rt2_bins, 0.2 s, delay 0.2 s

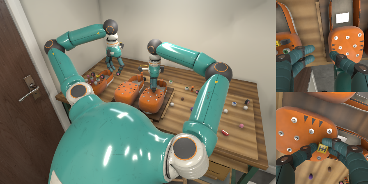R 425 88 119, 0 0 -100, 84 54 0, 15, tips 0 -18 145, 12 8 144, -12 21 147. L 378 311 183, -1 0 -100, 1 -100 0, 30, tips 0 24 145, 12 -23 146, -12 -23 146. Base. Camera -213 -284 678, 62 47 -62, 58 -81 -3

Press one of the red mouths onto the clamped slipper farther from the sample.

0 127 104 135 128 128 112 209 128 127 129 128 131 129 128 128 128 128 128 128 128 128 128 193 128 128 128 128 128 128 128 128 128 128 128 128
